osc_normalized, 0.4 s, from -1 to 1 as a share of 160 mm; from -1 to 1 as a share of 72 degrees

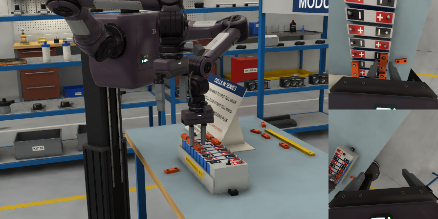R 455 -380 365, 0 0 -100, 0 -100 0, 110. L 331 0 121, -2 1 -100, -68 -73 1, 31. Base. Camera 1059 -1394 638, -51 82 -24, 85 52 -3

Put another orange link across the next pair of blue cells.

[0.000, 0.000, 0.000, 0.000, 0.000, 0.000, -1.00, 0.227, 0.378, 0.044, 0.000, -0.009, 0.028, 0.31, 0.000, 0.000, 0.000]
